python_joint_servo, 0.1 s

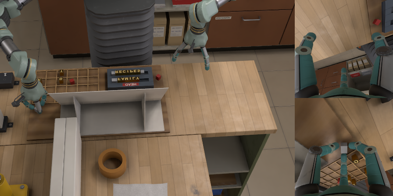R joints 79 58 -87 86 -126 99 -17, 514 -410 881, 0 0 -100, -96 -26 0, 30, tips 0 -23 146, 20 11 147, -20 12 147. L joints 104 52 -104 115 -115 101 -60, 443 260 990, 0 0 -100, 0 -100 0, 142, tips 0 82 147, 71 -41 147, -71 -41 147. Torso joints 376. Base. Camera 1572 -190 2214, -60 14 -78, 19 98 2
right.servo_j([1.373, 1.021, -1.527, 1.508, -2.198, 1.725, -0.305])
right.gripper.move(0.030)
right.move_thumb(0.000, -0.023, 0.146)
right.move_index(0.020, 0.011, 0.147)
right.move_middle(-0.020, 0.012, 0.147)
left.servo_j([1.819, 0.916, -1.814, 2.013, -2.003, 1.767, -1.045])
left.gripper.move(0.142)
left.move_thumb(0.000, 0.082, 0.147)
left.move_index(0.071, -0.041, 0.147)
left.move_middle(-0.071, -0.041, 0.147)
torso.move(0.376)
base.move(0.000, 0.000, 0.000)

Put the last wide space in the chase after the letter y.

right.gripper.move(0.021)
right.move_thumb(0.000, -0.019, 0.147)
right.move_index(0.015, 0.008, 0.147)
right.move_middle(-0.016, 0.010, 0.147)
